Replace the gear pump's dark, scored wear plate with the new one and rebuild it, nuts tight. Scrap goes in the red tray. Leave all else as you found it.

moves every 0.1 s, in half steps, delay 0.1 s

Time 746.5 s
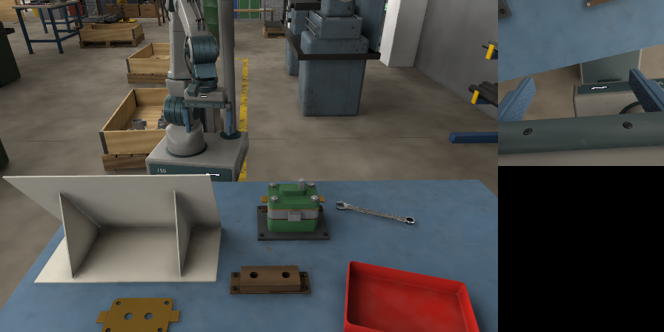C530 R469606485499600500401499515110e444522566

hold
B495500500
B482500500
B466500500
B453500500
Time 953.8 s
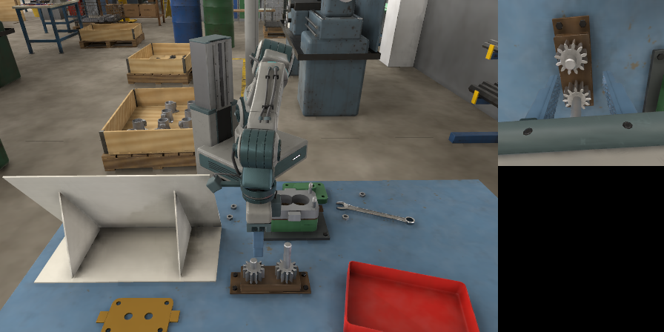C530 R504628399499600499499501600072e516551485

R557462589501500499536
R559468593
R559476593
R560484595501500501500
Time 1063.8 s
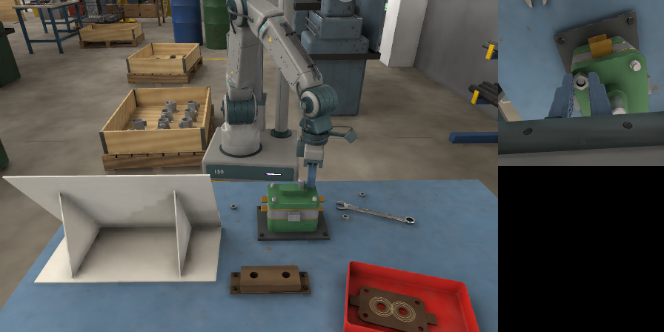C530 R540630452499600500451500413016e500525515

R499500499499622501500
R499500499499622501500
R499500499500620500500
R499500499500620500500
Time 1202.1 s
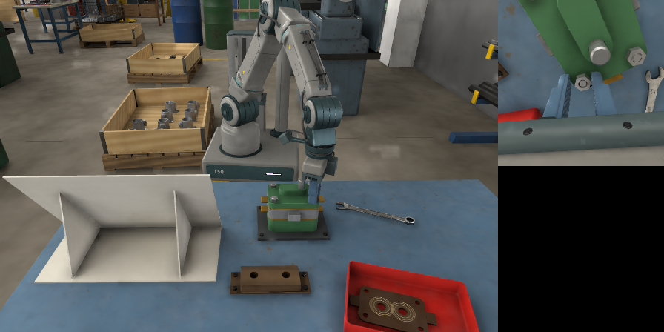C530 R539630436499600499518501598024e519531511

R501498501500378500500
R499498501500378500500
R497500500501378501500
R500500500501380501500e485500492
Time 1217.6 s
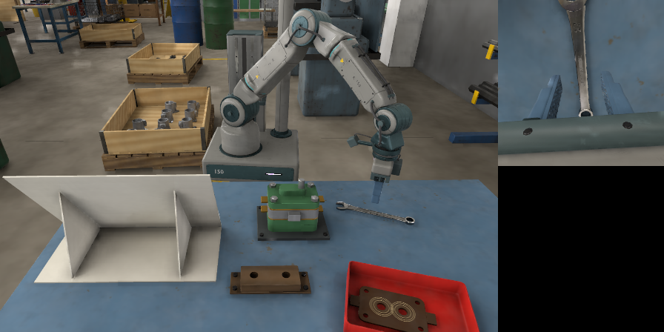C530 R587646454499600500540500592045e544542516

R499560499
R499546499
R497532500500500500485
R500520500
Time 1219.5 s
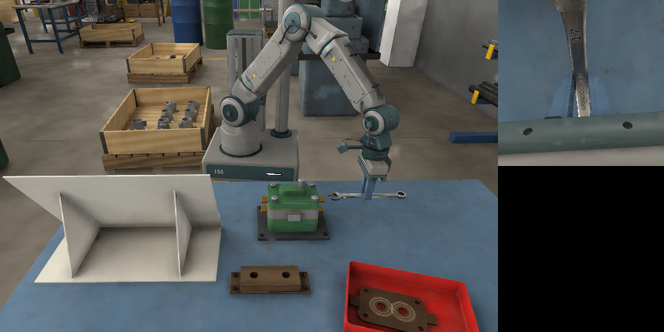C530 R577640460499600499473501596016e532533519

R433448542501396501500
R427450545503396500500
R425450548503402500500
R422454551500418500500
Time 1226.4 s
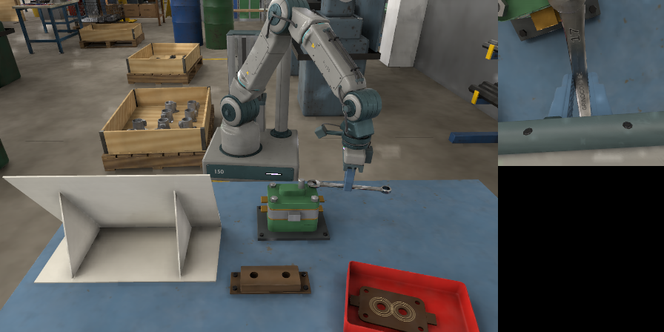C530 R564630448499600502520498598016e527532516

R495500485494504500500
R497500494494498500500
R499500507494492500500
R498500509
R500500508500496500500
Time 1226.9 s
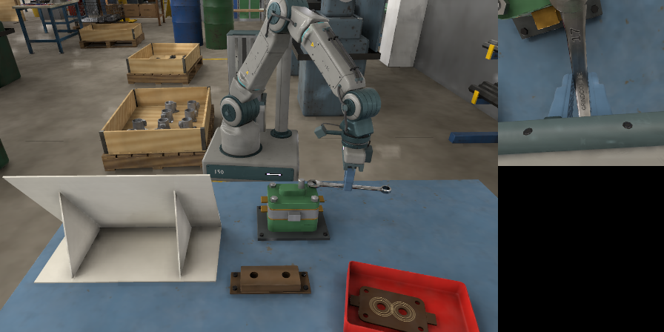C530 R563631449499600499517501599016e526531518

R512498505
R524498506
R530498506
R526500507
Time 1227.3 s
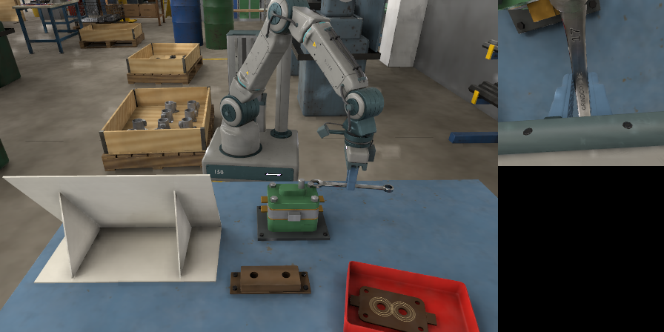C530 R567630450499600500516500599016e528532517

R517500505
hold
R499498499
R496498499
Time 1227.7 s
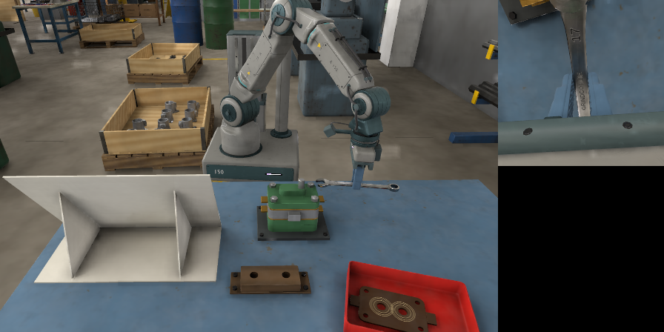C530 R570631450499600500516500599016e529532517

R496494499
R499474499
R496450496500494500500
R475436486500470500500
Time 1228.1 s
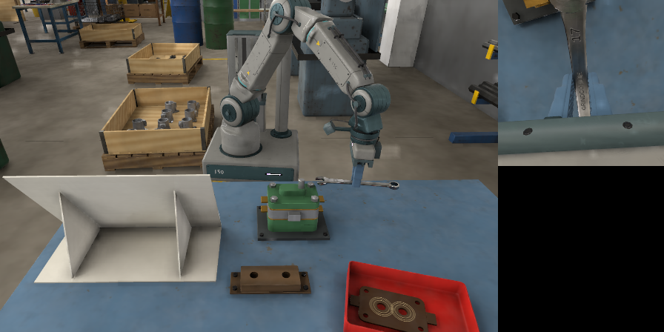C530 R569626450499600500515500599016e527531519

R449436473500444500500
R423446460500420500500
R408460455500402500500
R397474456500392500500
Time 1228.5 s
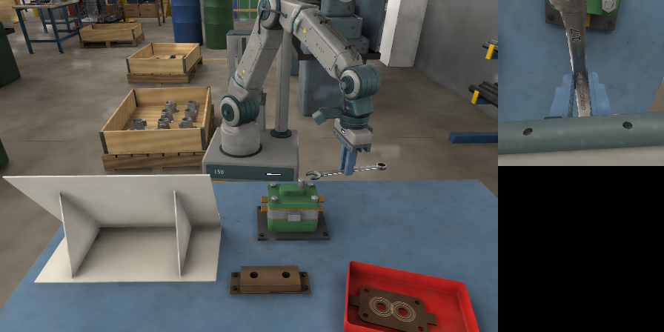C530 R552614442499600499453500589016e518527518

R392482462500386500500
R391488469500384500500
R391494474500384500500
R389500483501384501500
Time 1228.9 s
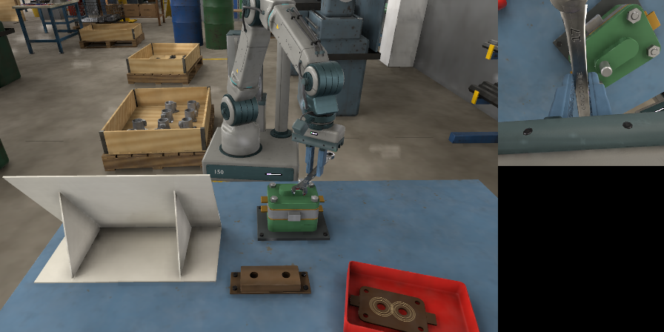C530 R529612436500600500403500526016e507525516

R388504490500384503500
R387508497499386501500
R388512504500386500500
R389518510500386500500
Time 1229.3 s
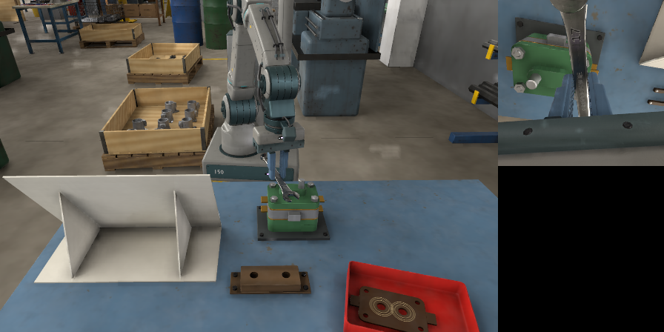C530 R506614436499600500416499446016e497524517

R390526514501388501500
R396536520499396501500
R408546522499410501500
R439548517499438501500
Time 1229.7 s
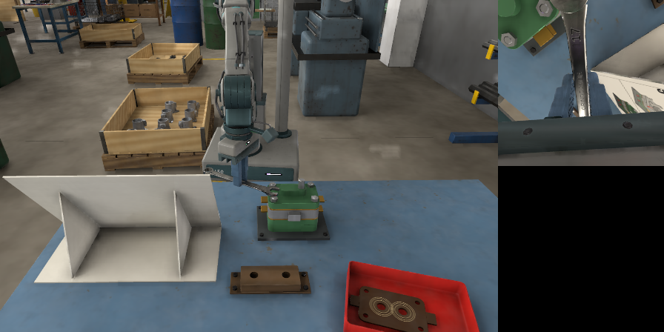C530 R486623440499600499470499405016e490523519

R471548509501468501500
R492542503
R499532501500498500500
R504514501
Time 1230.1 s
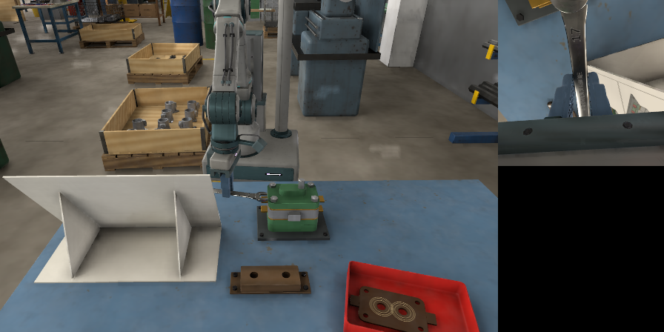C530 R484630441499600500478500402016e488524515

R511504502
hold
hold
hold
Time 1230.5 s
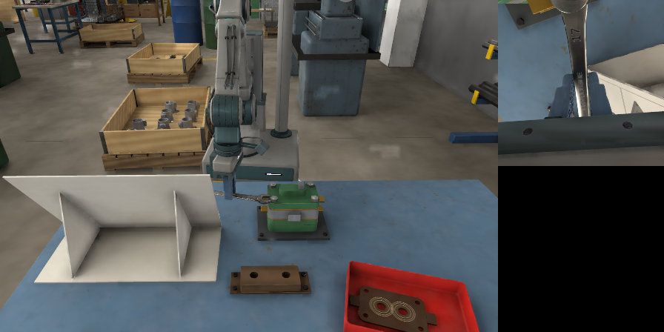C530 R485631441499600500478500402016e489524515

hold
R501498499
hold
R503500500
R506500500
R510500501
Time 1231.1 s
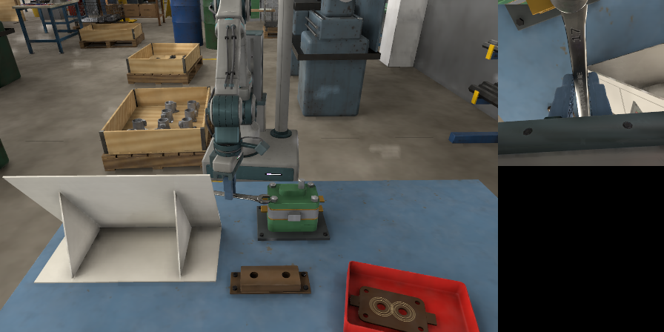C530 R485631441499600500478500402016e489524515

R509498502
R504498504
R503498508500502500500
R506500511500508500500
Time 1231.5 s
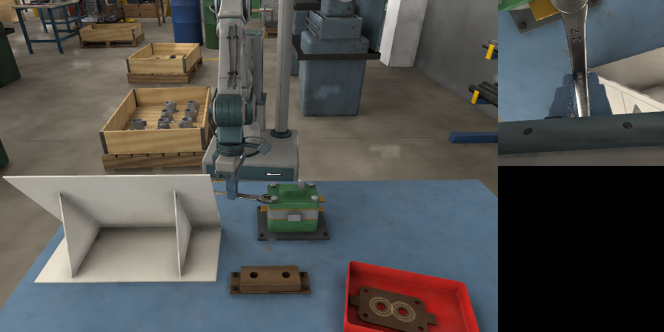C530 R487631441499600500478499403016e489524516

R511500521500518500500
R516498528500530500500
R515498525501528499500
R508498512501514499500
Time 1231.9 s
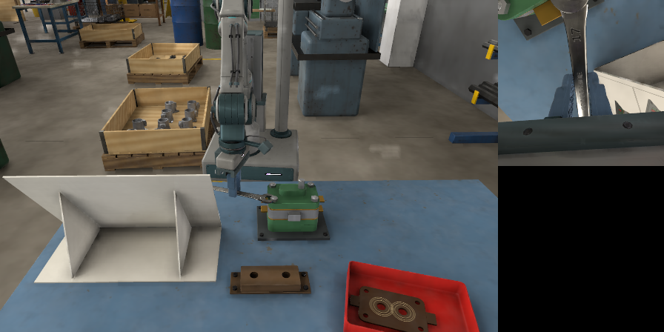C530 R490631446499600499460499409016e490523519

hold
hold
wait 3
R501500499
hold
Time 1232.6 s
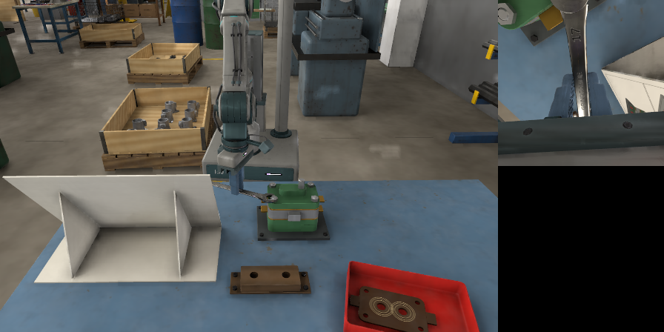C530 R490631446499600500459499409016e491523519

hold
hold
R506498500
R513500501
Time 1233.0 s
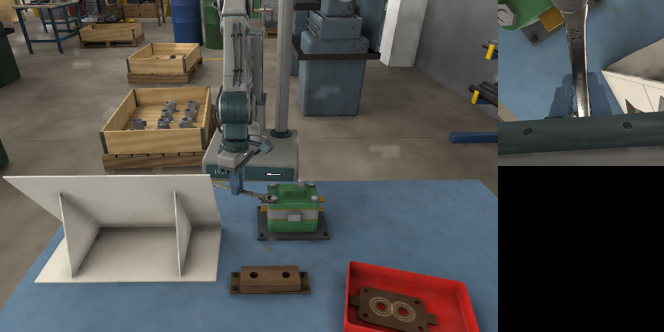C530 R490631446499600500459499409016e491523519

hold
R506498503500502500500
R506498511500510500500
R509498519500522500500
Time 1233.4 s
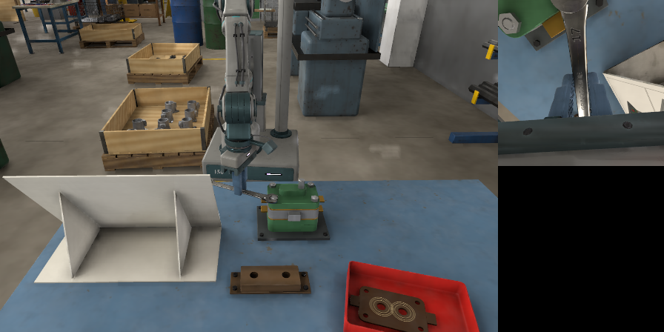C530 R492631447499600499455499410016e491522520

R513500525500526500500
R516500528501528499500
R517500529501528499500
R520500529501528499500
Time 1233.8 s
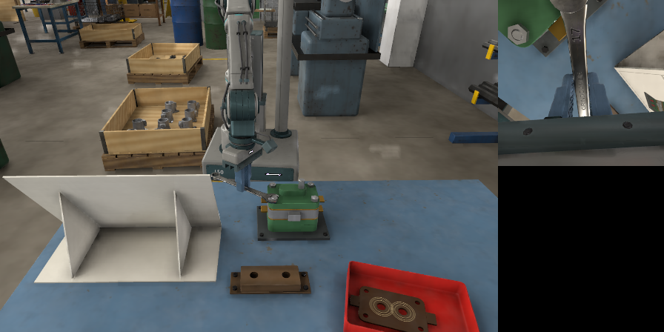C530 R495631451499600499438498421016e492521524

R523500529503528500500
R524500530504528498500
R526500528503528497500
R525500526503524497500
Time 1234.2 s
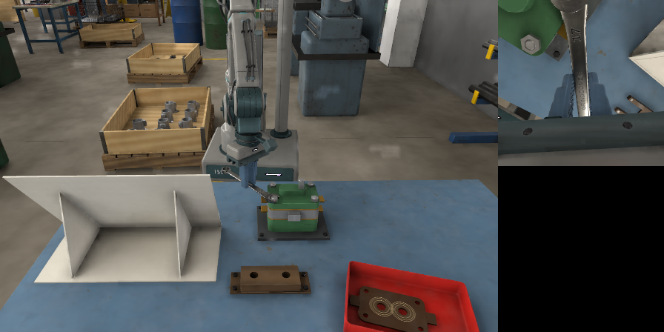C530 R498631455498600498423498437016e493520527

R519500520503514497500
R514500515
hold
hold
R502500504504494498500
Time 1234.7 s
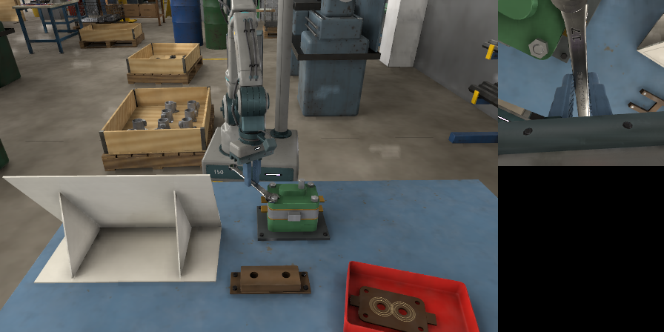C530 R500631456498600498418498443016e494520528

R494500500504492498500
R493500499
R493500502
R490498508
